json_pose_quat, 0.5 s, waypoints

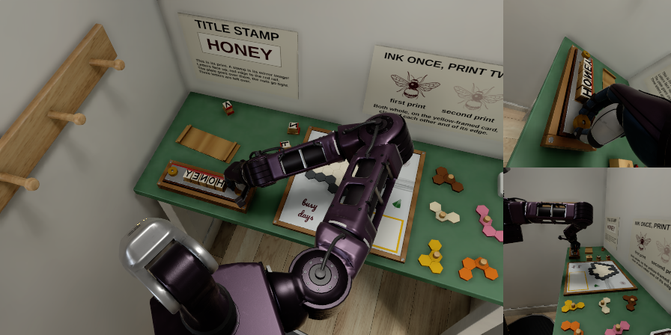R 449 -102 39, 0 -1 -100, 87 50 0, 18, tips 13 24 104, 20 54 105, 5 55 105, -8 35 47, -18 35 43. Base. Camera -107 -69 980, 54 -7 -84, -29 -95 -10
{"arm": {"position": [0.449, -0.102, 0.039], "rotation": [0.002, 0.500, 0.866, -0.002], "gripper": 0.018, "thumb": [0.013, 0.024, 0.104], "index": [0.020, 0.054, 0.105], "middle": [0.005, 0.055, 0.105], "ring": [-0.008, 0.035, 0.047], "little": [-0.018, 0.035, 0.043]}, "base": [0.000, 0.000, 0.000]}

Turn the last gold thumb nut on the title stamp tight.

{"arm": {"position": [0.449, -0.102, 0.040], "rotation": [0.001, 0.589, 0.808, 0.002], "gripper": 0.003, "thumb": [0.014, 0.031, 0.102], "index": [0.020, 0.049, 0.104], "middle": [0.005, 0.049, 0.103], "ring": [-0.008, 0.036, 0.046]}}
